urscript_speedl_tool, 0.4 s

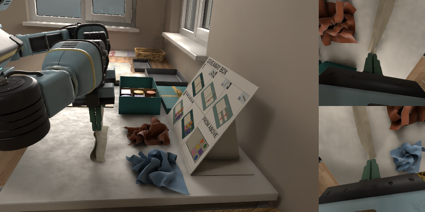R -155 339 702, 7 100 3, 99 -8 13, 2. L -179 338 890, 9 100 1, -99 9 -14, 2. Base. Camera 444, 3 35 94, 100 -7 0

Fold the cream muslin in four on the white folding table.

speedl(in_tool([-0.002, -0.074, 0.060, -0.16, 0.00, -0.01]), a=5) # right
rq_move(245) # right
speedl(in_tool([0.001, 0.075, 0.059, 0.16, 0.00, 0.00]), a=5) # left
rq_move(245) # left
set_base([0.000, 0.000, 0.000])
